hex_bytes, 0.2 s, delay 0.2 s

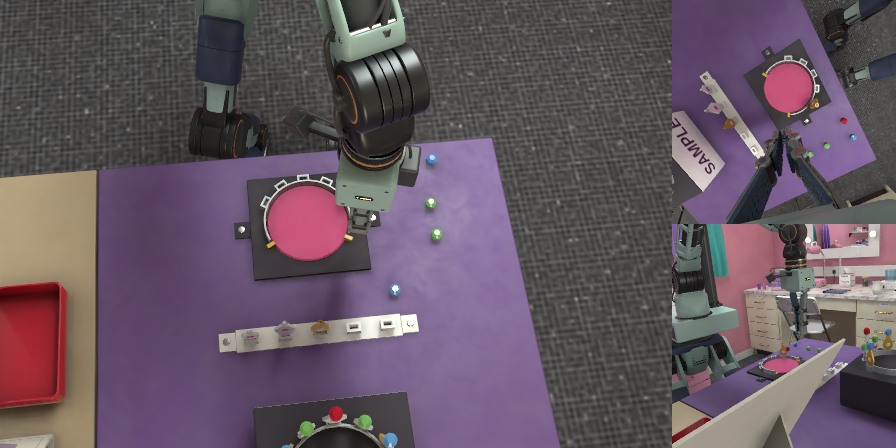R 67 823 346, 1 100 -2, 15 2 99, 6. Camera 947, 4 93 38, 100 -4 0

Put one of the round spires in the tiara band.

90C9499617E87F9903FFB
